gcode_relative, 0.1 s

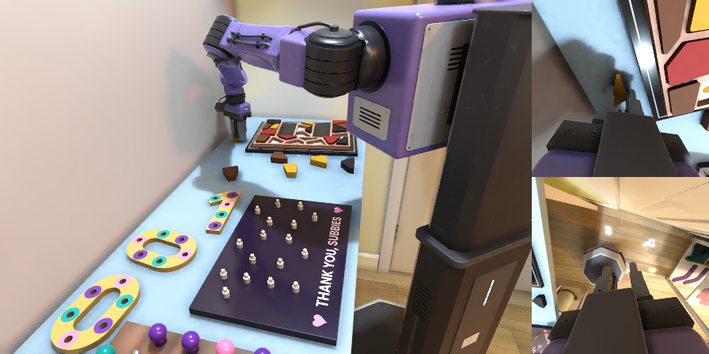R 353 -349 143, 0 0 -100, -21 -98 0, 33. L 629 272 25, 0 0 -100, -91 -42 0, 24. Base. Camera -458 569 473, 82 -29 -49, -37 -93 -6

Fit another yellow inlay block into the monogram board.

T2 G91 G1 X-5.6 Y-7.1 Z9.8 A0.0 B0.0 C-2.5 S0.8
